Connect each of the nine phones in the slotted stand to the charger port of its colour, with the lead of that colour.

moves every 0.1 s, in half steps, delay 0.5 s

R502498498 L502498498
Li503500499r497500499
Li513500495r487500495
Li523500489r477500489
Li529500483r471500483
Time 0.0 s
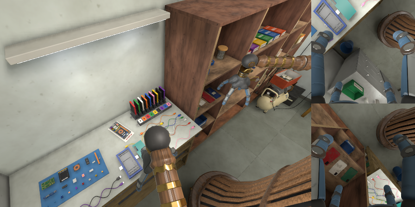C548 R633688444500600500426500433195t500390679i609500679m500609679r391500679e736612425 L497669308500600500574500567195t500610679i610500679m500390679r390500679e529609210

Li523500484r477500484
Li514500489r486500489
Li507500494r493500494
Lr496500497
Rt500501500i498500500r502500500
Rt500509502i489500502r511500502
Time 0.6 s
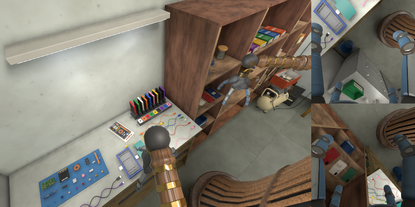C548 R633688444500600500426500433195t500390679i609500679m500609679r391500679e736611426 L497669308500600500574500567195t500610679i635500666m500390679r365500666e529609210

Rt500537509i474500507r526500507
Rt500542508i474500506r526500506
Rt500542505i474500504r526500504
Rt500547495i473500502r527500502
Rt500548487i474500500r526500500
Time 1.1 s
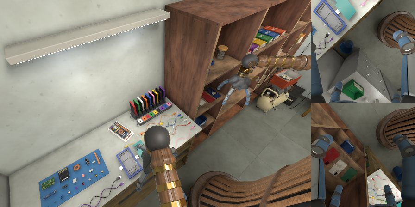C548 R633688444500600500426500433195t500391679i608500679m500609679r392500679e736611426 L497669308500600500574500567195t500610679i645500658m500390679r353500657e529609210

Rt500547479i474500498r526500498
Rt500542471i474500496r526500496
Rt500533475i479500495r521500495
Rt500526480i484500495r516500495
Rt500521483
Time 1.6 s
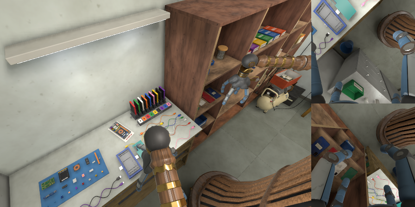C548 R633688444500600500426500433135t500455685i570500686m500609679r430500686e736611426 L497669308500600500574500567195t500610679i645500658m500390679r354500657e529609210

Rt500519483
Rt500517476
Rt500511480
hold
R504500498
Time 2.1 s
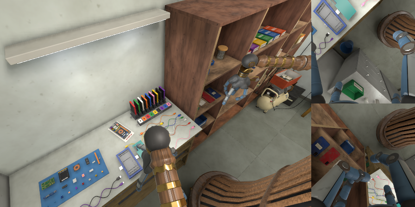C548 R633688444500600500426500433076t500514650i537500680m500609679r463500680e736611426 L497669308500600500574500567195t500610679i645500658m500390679r354500657e529609210

Rt500500499
R502498498
hold
hold
Ri488500500m500496500r512500500
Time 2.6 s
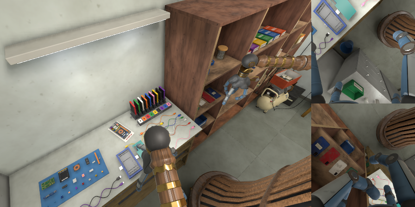C548 R633688444500600500426500433055t500534622i535500679m500609679r465500679e736611426 L497669308500600500574500567195t500610679i645500658m500390679r354500657e529609210

Rm500477506
Ri489500499m500474506r511500499
Rm500474505
Rm500473502
Ri499500500m500474501r501500500
Rm500474499
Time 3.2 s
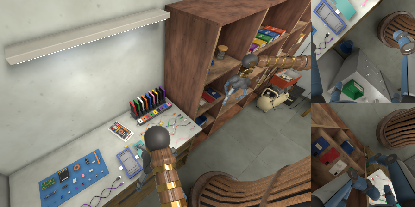C548 R633688444500600500426500433053t500534622i531500680m500607679r469500680e736611425 L497669308500600500574500567195t500610679i645500658m500390679r354500657e529609210

Rm500474497
Rm500474495
Rm500475494
Rm500476492
Rm500477490
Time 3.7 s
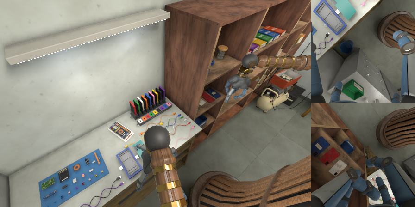C548 R633688444500600500426500433012t500534622i523500679m500566686r477500679e736611425 L497669308500600500574500567195t500610679i645500658m500390679r354500657e529609210

R502500498m500478489 L502500498
R502508498m500479487e498508500 L502508498e498510502
R502522498m500480486e498524500 L502522498e498524502
R502536498m500481485e498538500 L502536500e498538502
R502546500m500482484e498542500 L502546500e500544502
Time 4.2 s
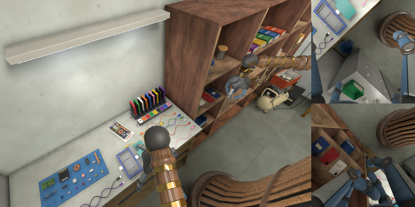C548 R633688444500600500426500433000t500534622i523500679m500528678r477500679e736611425 L497669308500600500574500567195t500610679i645500658m500390679r354500657e529609210

R502548500m500484484e498542500 L502548498e502544502
R502542498m500485485e498540500 L502542498e500542502
R502540498m500486487e498540502 L502538498e498540502
R502540498m500487489e498540502 L502538498e498540502
R502538498m500487489e498540502 L502538498e498540502
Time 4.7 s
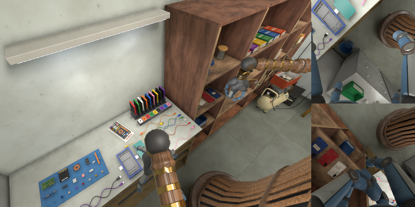C548 R634694444500600500426500433000t500534621i523500679m500501660r477500679e736616425 L497676308500600500574500567195t500610679i645500658m500390679r354500657e529614210

R502536498m500487489e498540502 L502538500e498540502
R502534500e498540502 L502534500e496540502
R502526500m500487489e500538504 L502524498e494536502
L502510498
hold
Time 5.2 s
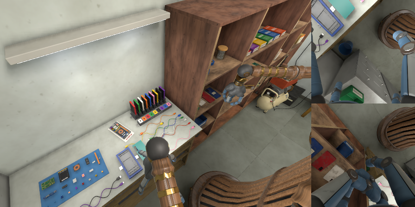C548 R634707444500600500426500433000t500533618i523500679m500495653r477500679e736627425 L497688308500600500574500567195t500610679i645500658m500390679r354500657e529625210

hold
hold
Rm500487489
hold
Rm500487489
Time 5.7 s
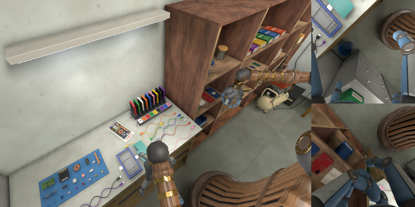C548 R634713444500600500426500433000t500533618i523500679m500495653r477500679e736637425 L497694309500600500574500567195t500610679i645500658m500390679r354500657e529635210

L502500500
Rt500502503 L504502500502500500500
Rm500487488 L506504502504500500500
L508504502504498498500
L510506504504498498500
L512508507506498498500
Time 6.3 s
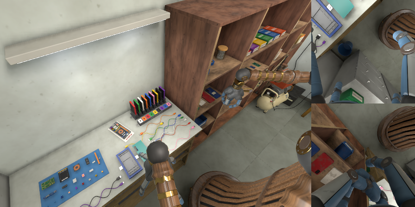C548 R634713444500600500426500433000t500532618i523500679m500494653r477500679e736636425 L497694309500600500574500567195t500610679i645500658m500390679r354500657e529634210

L512508509506498498500
L512508509508498498500
L514510511510498498500
L517510513510498498500
L517510515510498496500e518512499
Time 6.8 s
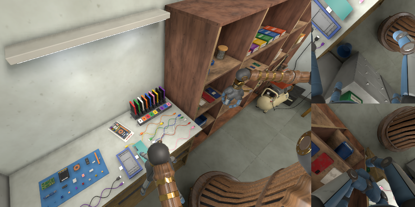C548 R634713444500600500426500433000t500533618i523500679m500494652r477500679e736636425 L499696310501600503574497568195t500610679i645500658m500390679r354500657e531636209

L517510517512496497500e518510499
L517512521512496497500
L519510521514496499500
L519508523516496499500
L521508527516494497500
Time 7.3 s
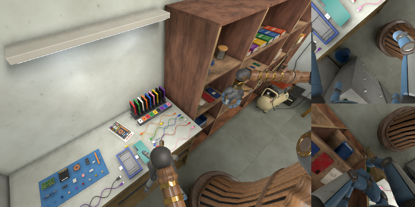C548 R634713444500600500426500433000t500533618i523500679m500494652r477500679e736636425 L502699314503599512572490569195t500610679i645500658m500390679r354500657e536639209

L519508529516494497500
L519506531518494499500
L518502535520494499500
L518500539520494499500
L516498539522492499500
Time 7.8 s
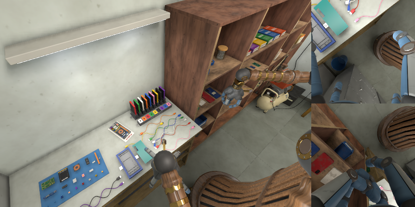C548 R634713444500600500426500433000t500533618i523500679m500494652r477500679e736636425 L506701320505597523569481569195t500610679i645500658m500390679r354500657e544643208

L514494541522492499500
L512490543524492499500
L510486546524492501500
L506482548524490501500
L502478550526490501500e547528522
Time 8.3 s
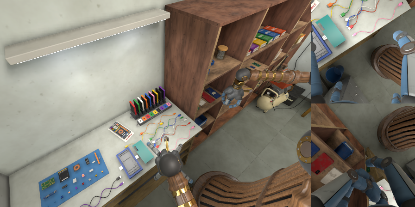C548 R634713444500600500426500433000t500533618i523500679m500494652r477500679e736636425 L511703331504591541564466569195t500610679i645500658m500390679r354500657e554650210

L500474550528488503500e551528524
Rm500487489 L498468550528488503500e549526526
L494462550528488503500e545524528
L488456550530486505500e543524530
L484452549530486507500e541526534
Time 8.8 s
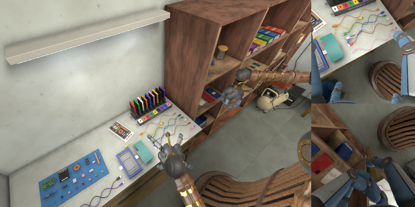C548 R634713444500600500426500433000t500533618i523500679m500494652r477500679e736636425 L513699345500580560558451565195t500610679i645500658m500390679r354500657e565656213

L480448547530486507500e540524538
L478444543530486507500e538522540
L476444539528486507500e536522542
L474446535526486507500e532522543
L475450531524486509500e530522547
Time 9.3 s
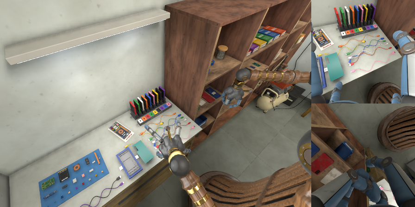C548 R634713444500600500426500433000t500533618i523500679m500494652r477500679e736636425 L510688360488561579553437557195t500610679i645500658m500390679r354500657e578663221

Rm500487488 L475458529520488509500e528522549
L479468529514490507500e522520553
L483480527510494504500e518518555
L487492527504496504500e515518557
L491504530498500504500e511516559
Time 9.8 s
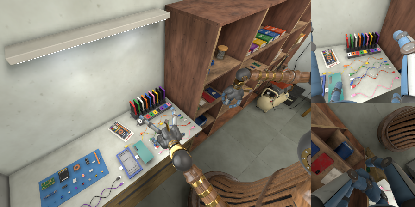C548 R634713444500600500426500433000t500533618i523500679m500494652r477500679e736636425 L503672373474538589551428546195t500610679i645500658m500390679r354500657e588669233

L497514532494502504500e505516558
L499524532490506504500e501514558
L501528532486508503500e497514560
L501532532484510501500e491510562
L501532530482512501500e485510559
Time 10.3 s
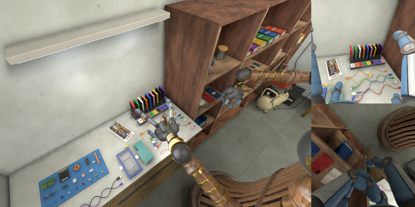C548 R634713444500600500426500433000t500533617i523500679m500493652r477500679e736636425 L498667381466528590553427543195t500610679i645500658m500390679r354500657e594675247

L499530528480512503500e481508559
L497528524480512503500e477508557
L493526522480514503500e472506555
L491522518478514505500e466502553
L487520513478514505500e464500548
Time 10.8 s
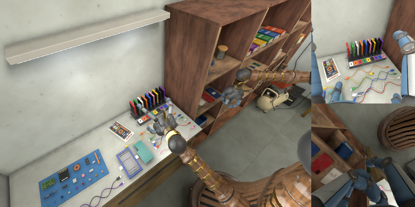C548 R634713444500600500426500433000t500533618i523500679m500493652r477500679e736636425 L498674391472538588558434547195t500610679i645500658m500390679r354500657e594679263

L484518507478514507500e460500544
L482516503480516509500
L484512501480518509500
L484510497482520509500
L484508495483522511500
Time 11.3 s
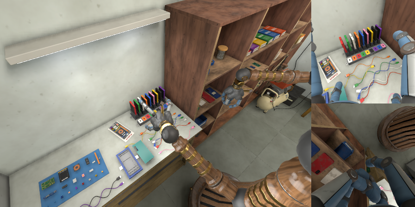C548 R634713444500600500426500433000t500533617i523500679m500493652r477500679e736636425 L496683398481554582567446551195t500610679i645500658m500390679r354500657e587680277

L484504495485522513500e459494518
L488500493487524515500e460494510
L488502489489530520500e458494506
L490500490491536522500e456494504
L492500492493536518500e462494500
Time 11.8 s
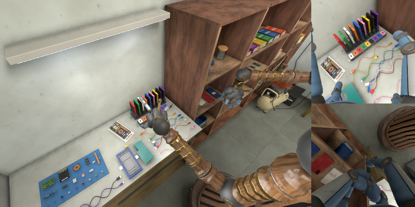C548 R634713444500600500426500433000t500533618i523500679m500493652r477500679e736636425 L492687399488567573580462547195t500610679i645500658m500390679r354500657e577680287

L496500492495534518500e468492499
L500500490497532518500e472494495
L501500488497532516500e472496493
L499502486497532516500e470494493
L499502486499532518500e468494489
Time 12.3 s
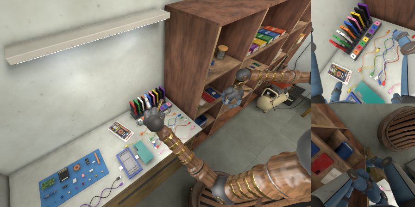C548 R634713444500600500426500433000t500533617i523500679m500493652r477500679e736637425 L490688398495573568594480527195t500610679i645500658m500390679r354500657e568679289

L497500484499534518500e465492486
L497496484497534516500e459490486
L495490488497534518500e449486482
L492484492497534518500e437482477
L490478494495530516500e431476477
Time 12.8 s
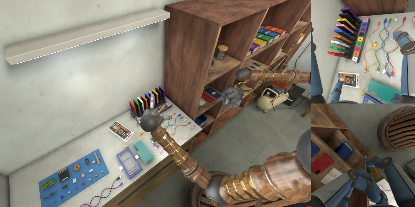C548 R634713444500600500426500433000t500533617i523500679m500493652r477500679e736636425 L490689396504575566600498496195t500610679i645500658m500390679r354500657e561677288

L490476496493524514500e431472477
L492476498493518512500e433472479
L494478500494514510500e435472479
L496480500494514510500e437468481
L494482496494512508500e441466481
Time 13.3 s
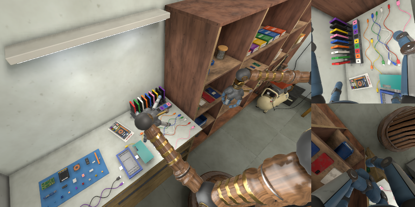C548 R634713444500600500426500433000t500533617i523500679m500493652r477500679e736636425 L488687393511578561592515464195t500610679i645500658m500390679r354500657e550674282

L496486494492510508500e443466481
L496488492492510508500e445464483
L496490490492510508500e447464484
L497494486490508506500e451462484
L497496484490508506500e453462484
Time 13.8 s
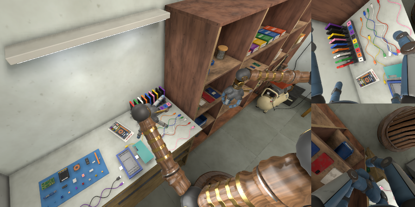C548 R634713444500600500426500433000t500533617i523500679m500493652r477500679e736636425 L487682393512583555584521450195t500610679i645500658m500390679r354500657e533667276

L497498482490508506500e455462484
L497500480490508506500e457462484
L495502478490506506500e459462484
L495504476488506503500e463462484
L495504474488506503500e465462486
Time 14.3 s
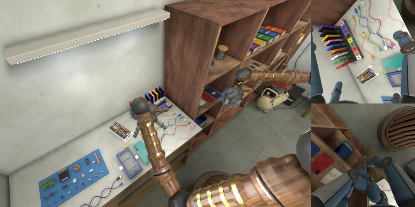C548 R634713444500600500426500433000t500533617i523500679m500493652r477500679e736636425 L485679390510589545577522440195t500610679i645500658m500390679r354500657e519658271

L495504474488504503500e467462484
L495506472490504504500e469464485
L493506470490504504500e471464487
L493506470488504503500e472464489
L493506470488504503500e472464491
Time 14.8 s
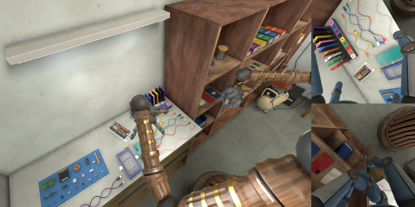C548 R634713444500600500426500433000t500533617i523500679m500493652r477500679e736636425 L484681384508594534572519433195t500610679i645500658m500390679r354500657e508648265

L493508470490502504500e474466489
L493508470490502504500e478468489
L493506470490502502500e480468493
L493506470490502502500e480470493
L493506470490500502500e482472493
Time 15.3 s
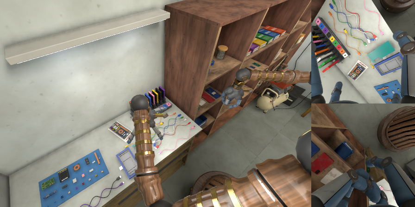C548 R634713444500600500426500433000t500533617i523500679m500493652r477500679e736636425 L482683377505597524569514429195t500610679i645500658m500390679r354500657e500638260

L493504472490500502500e484474493
L493504472492502502500e486474493
L495504474492500502500e486476493
L495504474492500502500e488478495
L495504476494500502500e488478497
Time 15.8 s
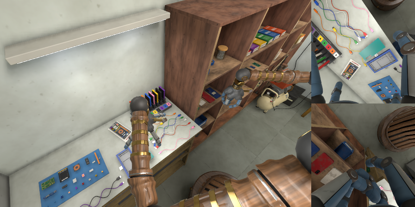C548 R634713444500600500426500433000t500533617i523500679m500493652r477500679e736636425 L480685368503599514567509426195t500610679i645500658m500390679r354500657e495629256

L495502478494500502500e490480498
L497502480494500502500e492484500
L497502482494500502500e492486500
L499502484e492486500
L499500486496500500500
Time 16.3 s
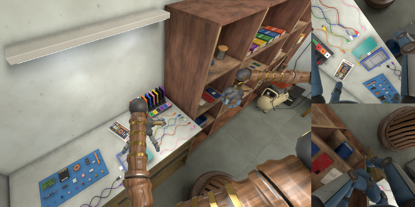C548 R634713444500600500426500433000t500533617i523500679m500493652r477500679e736636425 L477687361501600507567504426195t500610679i645500658m500390679r354500657e492623253

L499500488
L498500490498500500500
L498500492
Le494490504
L502498496
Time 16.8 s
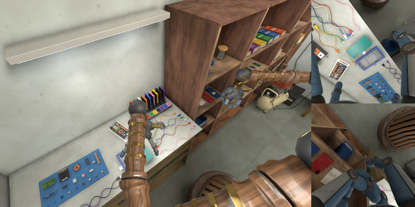C548 R634713444500600500426500433000t500533617i523500679m500493652r477500679e736636425 L476688356500600502567501426195t500610679i645500658m500390679r354500657e490618251

hold
hold
hold
hold
hold
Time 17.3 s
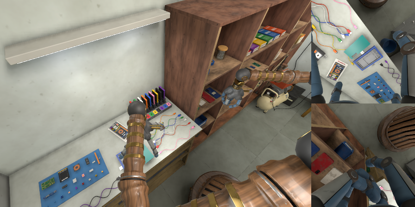C548 R634713444500600500426500433000t500533617i523500679m500493652r477500679e736636425 L475688354500600501567500426195t500610679i645500658m500390679r354500657e489617250

L502498498
hold
hold
R485494487500506504500 Lt500494500m500506500
R467486476502510506500 L504498498t500489500m500511500
R450478464502516508500 Lt500488500m500512500
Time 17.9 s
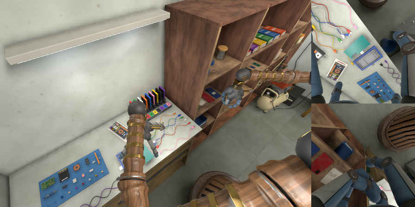C548 R634713444500600500426500433000t500533617i523500679m500493652r477500679e736636425 L476688354500600501567500426195t500610679i645500658m500390679r354500657e489616250

R434474453501522512500 Lt500491500m500511500
R426472447501524514500e453552476 Lt500494500m500511500
R426472447501524514500e447554474 Lt500495500m500511500
R424472447501524514500e443552475 Lt500495500m500511500
R426472447501524514500e439552475 Lt500493500m500511500
R426472449501524514500e437550473 Lt500492500m500511500
